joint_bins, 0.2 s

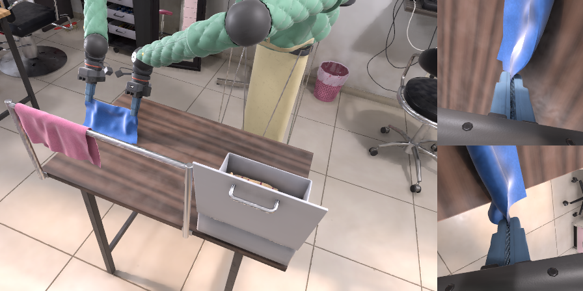R joints 89 63 -121 108 55 -38 -42, 762 -397 860, 45 14 -88, 85 24 47, 3. L joints 92 -2 -123 95 61 -70 36, 704 -200 862, 45 13 -88, -85 -25 -47, 3. Torso joints 779. Camera 1330 587 1653, -62 -38 -69, -60 80 10

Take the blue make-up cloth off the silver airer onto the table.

126 132 127 132 107 136 143 11 128 123 124 130 122 123 137 9 129
